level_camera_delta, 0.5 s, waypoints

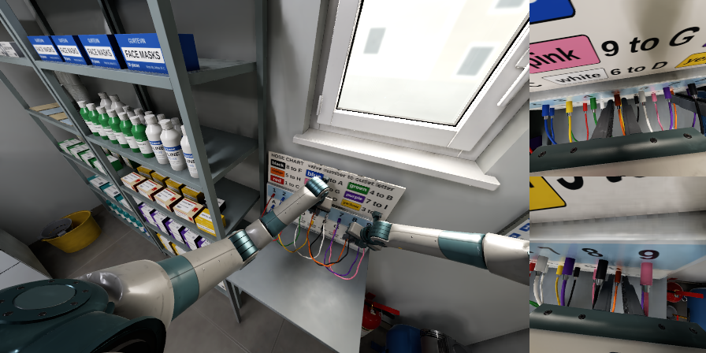R 395 754 483, -4 87 49, 83 30 -47, 19. L 240 664 570, 20 91 36, 87 0 -49, 18. Base. Camera 1670, 0 62 79, 100 0 0

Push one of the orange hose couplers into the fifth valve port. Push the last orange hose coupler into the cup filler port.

R500430460501500501500 L495480490500500500500 B500500500
